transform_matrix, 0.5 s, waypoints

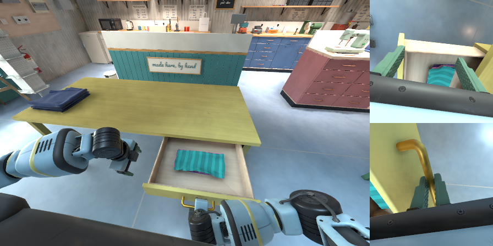R 326 -31 710, 48 0 -88, -88 0 -48, 12. L 413 270 877, 25 -1 -97, 97 -1 25, 90. Base. Head 9 43. Camera 170 12 1368, 72 11 -68, 15 -99 0
right matrix: -0.003 -0.875 0.484 0.326 -1.000 0.003 0.000 -0.031 -0.002 -0.484 -0.875 0.710; gripper: 0.012
left matrix: 0.007 0.968 0.252 0.413 1.000 -0.006 -0.005 0.270 -0.003 0.252 -0.968 0.877; gripper: 0.090
base: 0.000 0.000 0.000
head: 0.149 0.749

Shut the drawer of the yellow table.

right matrix: -0.016 -0.667 0.745 0.532 -1.000 0.018 -0.005 -0.028 -0.010 -0.745 -0.668 0.710; gripper: 0.009
left matrix: 0.007 0.968 0.251 0.414 1.000 -0.006 -0.005 0.270 -0.004 0.251 -0.968 0.877
